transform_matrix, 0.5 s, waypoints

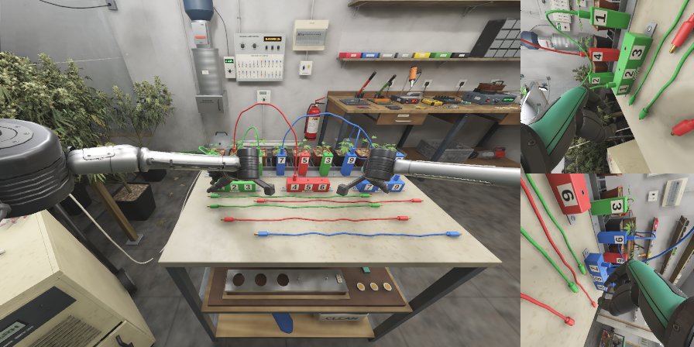R 583 -397 90, 0 -71 -71, 100 1 0, 12, tips 15 28 125, 16 66 125, 6 44 74, -10 40 66, -22 39 60. L 581 154 94, 0 71 -70, -100 0 -1, 12, tips 15 -28 124, 15 -66 126, 7 -43 74, -10 -40 66, -21 -39 59. Base. Head 0 28. Camera 149 0 450, 81 0 -58, 0 -100 0
right matrix: -0.010 1.000 0.005 0.583 0.706 0.010 -0.708 -0.397 -0.708 -0.004 -0.706 0.090; gripper: 0.012; thumb: 0.015 0.028 0.125; index: 0.016 0.066 0.125; middle: 0.006 0.044 0.074; ring: -0.010 0.040 0.066; little: -0.022 0.039 0.060
left matrix: 0.004 -1.000 0.004 0.581 -0.701 0.000 0.713 0.154 -0.713 -0.006 -0.701 0.094; gripper: 0.012; thumb: 0.015 -0.028 0.124; index: 0.015 -0.066 0.126; middle: 0.007 -0.043 0.074; ring: -0.010 -0.040 0.066; little: -0.021 -0.039 0.059
base: 0.000 0.000 0.000
head: -0.001 0.492

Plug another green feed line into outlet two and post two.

right matrix: -0.015 1.000 0.010 0.575 0.706 0.018 -0.708 -0.395 -0.708 -0.004 -0.706 0.019; middle: 0.007 0.043 0.074; little: -0.021 0.039 0.060
left matrix: 0.035 -0.999 -0.028 0.575 -0.700 -0.044 0.713 0.152 -0.713 -0.005 -0.701 0.012; thumb: 0.014 -0.027 0.124; index: 0.015 -0.067 0.125; middle: 0.006 -0.043 0.074
